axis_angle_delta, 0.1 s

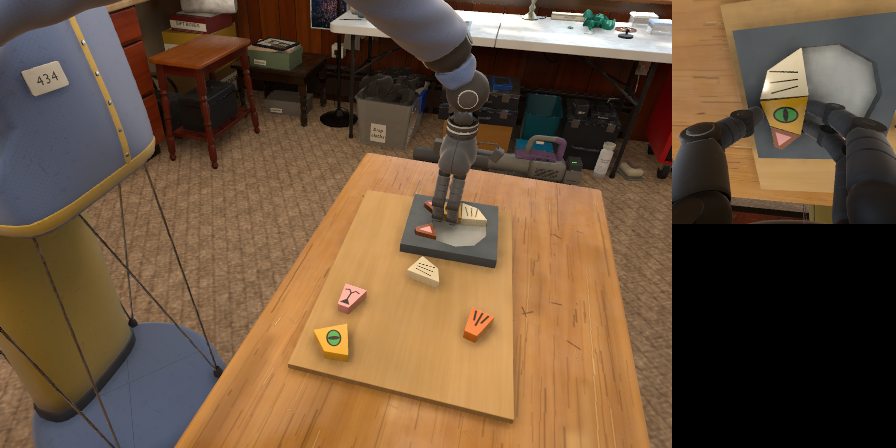R 820 255 822, 1 9 -100, -12 -99 -9, 54, tips 0 -38 177, 15 38 178, -15 37 178. Base. Camera 832 -646 1393, -24 78 -58, 96 29 0

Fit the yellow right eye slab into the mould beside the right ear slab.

position: 0.0 0.0 0.0; gripper: 5.8; thumb: 0.0 -0.2 0.0; index: 0.0 0.2 0.0; middle: 0.0 0.2 0.0
base: 0.0 0.0 0.0
